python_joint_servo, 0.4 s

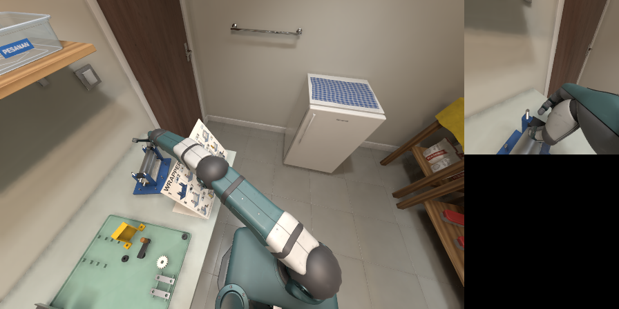R joints -60 73 39 20 48, 447 754 151, -23 51 -83, 92 40 0, 16, tips 15 25 124, 15 69 126, 6 43 72. Torso joints 660. Base. Camera 12 189 803, 59 13 -80, 21 -98 0
arm.servo_j([-1.054, 1.267, 0.675, 0.351, 0.844])
arm.gripper.move(0.016)
arm.move_thumb(0.015, 0.025, 0.124)
arm.move_index(0.015, 0.069, 0.126)
arm.move_middle(0.006, 0.043, 0.072)
torso.move(0.660)
base.move(0.000, 0.000, 0.000)

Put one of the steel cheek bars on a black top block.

arm.servo_j([-1.053, 1.115, 0.875, 0.303, 0.843])
arm.move_middle(0.006, 0.044, 0.074)
